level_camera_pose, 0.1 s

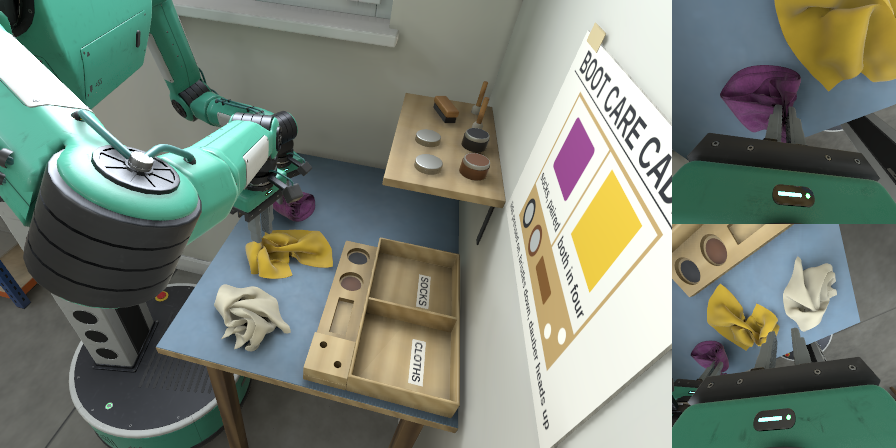R -109 536 569, 0 100 -1, -52 0 -85, 22. L -100 668 846, 2 100 3, -79 4 -61, 7. Base. Camera 731, 5 66 75, 100 -7 0
R473634392500600499448500415022 L475667461502600503421504439007 B500500500

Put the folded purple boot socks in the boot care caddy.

R471633389500600499452500412022 L477660462508599506418510444005
